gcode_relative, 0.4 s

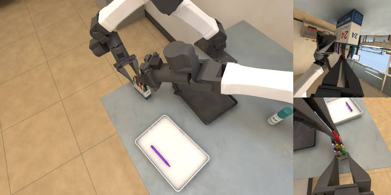R 430 -362 55, 5 73 -69, 100 -7 0, 29. L 427 -321 105, 52 -79 -32, 84 54 2, 7. Camera 555 2 604, -18 -44 -88, -82 56 -11

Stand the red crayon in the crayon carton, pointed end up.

T1 G91 G1 X0.0 Y0.0 Z0.0 A0.0 B0.0 C0.0 S28.1
T2 G91 G1 X0.0 Y0.0 Z0.0 A0.0 B0.0 C0.0 S21.6
